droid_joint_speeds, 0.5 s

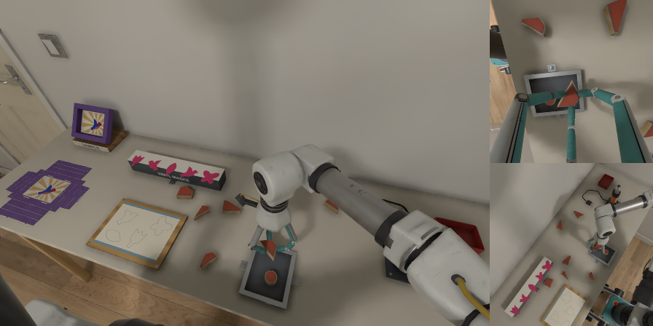R joints -7 120 32 123 -64 80 -96, 439 -258 76, 0 0 -100, 78 -63 0, 31, tips 0 -22 199, 20 11 199, -18 11 199. Torso joints 153. Base. Camera 123 -298 721, 67 22 -71, 27 -96 -4

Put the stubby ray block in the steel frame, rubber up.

[0.22, -0.39, 0.00, 0.35, -0.10, 0.28, -0.69, 0.91, 0.000, 0.000, 0.000, 0.000, 0.000, 0.000, 0.000, 0.000, 0.000, 0.000, 0.000, 0.000, 0.000]
